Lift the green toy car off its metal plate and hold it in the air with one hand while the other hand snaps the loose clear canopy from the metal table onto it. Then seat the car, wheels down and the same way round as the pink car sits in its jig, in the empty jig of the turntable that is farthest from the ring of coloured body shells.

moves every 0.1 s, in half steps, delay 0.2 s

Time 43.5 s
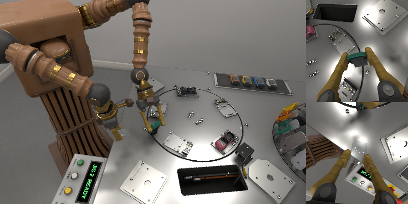C544 R474655368518598506532501405035e394570383 L509659378530578445412501453043e486558461

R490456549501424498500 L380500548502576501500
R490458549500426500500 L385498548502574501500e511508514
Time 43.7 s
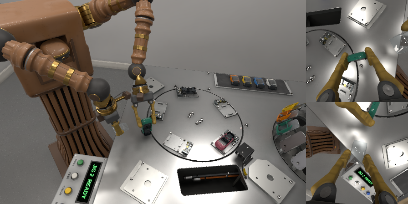C544 R473651371517598510551500414035e393568382 L499658381518578440404501473042e490558468

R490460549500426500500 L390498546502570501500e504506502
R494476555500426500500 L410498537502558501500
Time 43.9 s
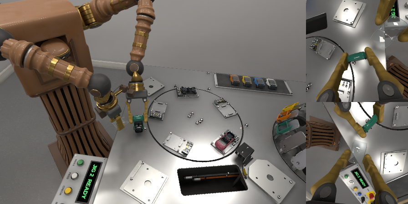C544 R473648375514598513568500426035e392568382 L490658385505578438400501494042e492558472

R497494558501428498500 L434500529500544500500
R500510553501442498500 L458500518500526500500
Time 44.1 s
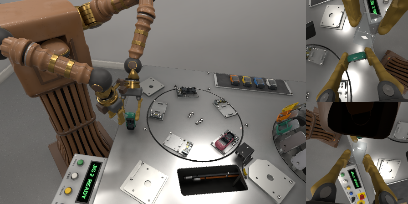C544 R473645378511598516581500442035e392567382 L482657388493579439401501513042e494558475

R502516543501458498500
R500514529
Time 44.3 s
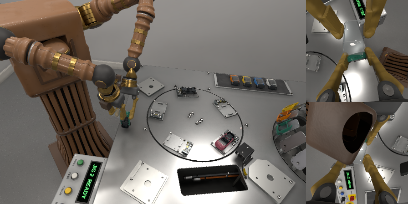C544 R473645383508598518591500459035e393568383 L476657390486579440403501525042e494557476

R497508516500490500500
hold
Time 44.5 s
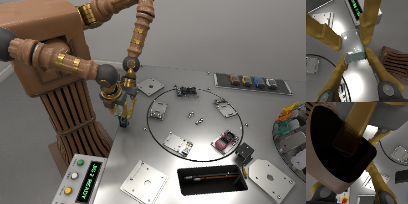C544 R473646386506598519595500470035e395569384 L475657390484579440404501528042e494557476

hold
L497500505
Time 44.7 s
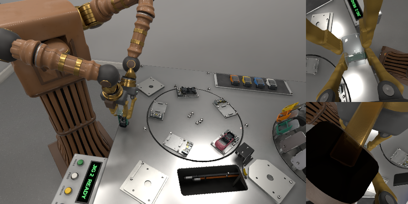C544 R474647387506598519596500472035e395570385 L475657390484579440404501528042e494557476

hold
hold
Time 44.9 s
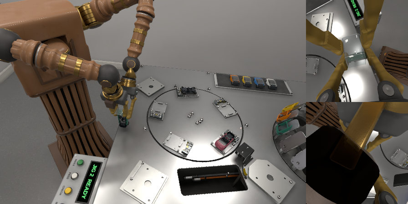C544 R474647387506598519596500472035e395570385 L475657390484579440404501528042e494557476

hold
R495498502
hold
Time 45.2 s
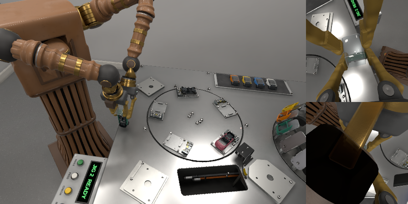C544 R474647387506598519596500472035e395570385 L475657391484579440404501528042e494557476

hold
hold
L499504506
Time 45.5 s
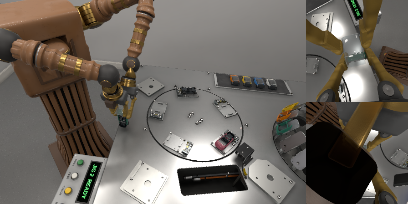C544 R474647387506598519596500472035e395571385 L475657391484579440404501528042e494557476

L499506511
L501512521501500503500
L505516527
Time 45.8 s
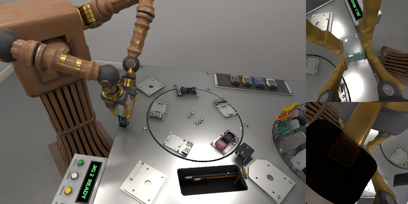C544 R474647387506598519596500472035e395571385 L475657391484579440404501528042e494557476

L512518532
L518516533502500501500
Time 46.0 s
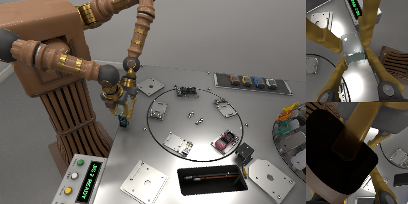C544 R474647387506598519596500472035e395571385 L475658391484579440404501528042e494558477

L520514532
L520510532502500501507
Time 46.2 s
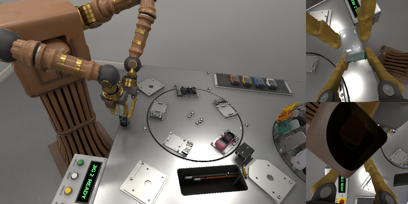C544 R474647387506598519596500472035e395571385 L476659393483579440404500528042e496559479

L516508532
L514506535
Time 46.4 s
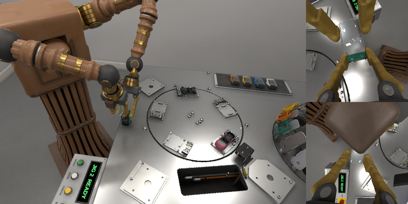C544 R474647387506598519596500472035e395571385 L478661396483579441404500528042e497560481

L511504538
L510504540
